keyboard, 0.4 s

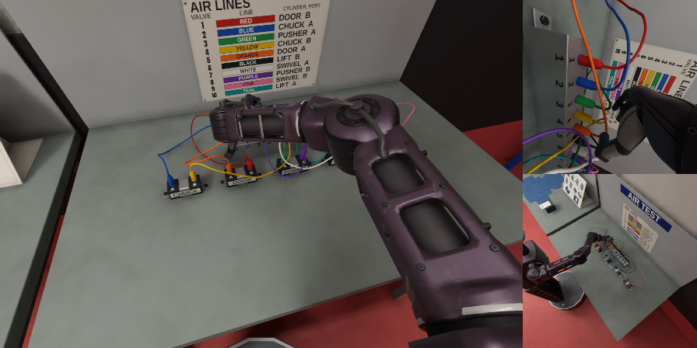R 7 413 546, 74 52 43, -50 0 86, 27, tips 13 12 90, 13 66 91, 6 37 62, -8 34 55, -18 33 50. Base. Head 0 50. Camera 534, 0 77 64, 100 0 0

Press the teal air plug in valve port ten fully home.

> a17 r46 s16
